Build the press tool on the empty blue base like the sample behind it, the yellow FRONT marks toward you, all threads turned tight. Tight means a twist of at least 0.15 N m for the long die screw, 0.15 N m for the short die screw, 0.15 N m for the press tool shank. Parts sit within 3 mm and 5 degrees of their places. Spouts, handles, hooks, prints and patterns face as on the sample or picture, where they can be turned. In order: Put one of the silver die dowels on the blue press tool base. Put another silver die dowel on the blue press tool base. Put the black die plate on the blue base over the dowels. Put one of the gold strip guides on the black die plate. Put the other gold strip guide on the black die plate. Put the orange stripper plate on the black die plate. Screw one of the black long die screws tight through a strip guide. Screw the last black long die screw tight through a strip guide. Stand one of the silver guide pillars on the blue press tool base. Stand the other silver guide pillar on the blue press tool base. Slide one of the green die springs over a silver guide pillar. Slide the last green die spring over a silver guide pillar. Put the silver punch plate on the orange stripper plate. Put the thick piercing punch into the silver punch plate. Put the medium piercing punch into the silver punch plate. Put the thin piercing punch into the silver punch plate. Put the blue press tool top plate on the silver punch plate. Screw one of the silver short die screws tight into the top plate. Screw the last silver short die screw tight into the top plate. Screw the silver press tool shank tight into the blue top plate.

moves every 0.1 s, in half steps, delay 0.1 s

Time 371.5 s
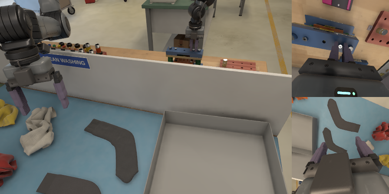C541 R425586345504597476401500484094e406566441 L556644509500600500598500480017e601510515

L498500501500384500500
L500500500500386500484
L500500500500414500500
L500500500500448500500
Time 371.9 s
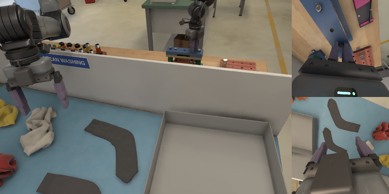C541 R425586345504597476401500484094e406566441 L556644509500600500578500563017e601510516

L500500500500476500500
hold
hold
L500500500500516500500
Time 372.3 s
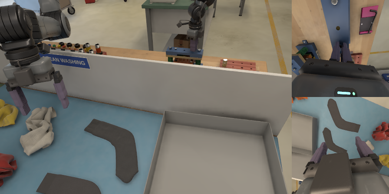C541 R425586345504597476401500484094e406566441 L556644509500600500560500580011e601510516

L500500500500538500500
L500500500500572500500
L500500500500602500500
L500500500500614500500
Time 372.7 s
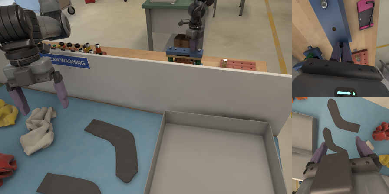C541 R425586345504597476401500484094e406566441 L556644509500600500582500558011e601510516

L500500500500616500500
L500500500500616500500
L500500500500616500500e502498493
L500500500500616500500
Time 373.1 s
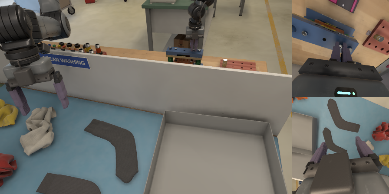C541 R425586345504597476401500484094e406566441 L556644509500600500597500475011e601510516

L500500500500616500500
L500500500500618500500
L500500500500618500500
L500500500500616500500
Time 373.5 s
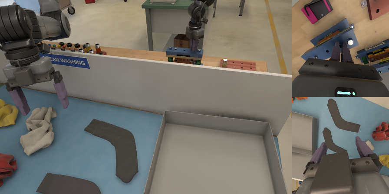C541 R425586345504597476401500484094e406566441 L556644509500600499541500409011e601510515

L500500500502616499500
L500500500502618499500
L500500500500618500500
L500500500500616500500
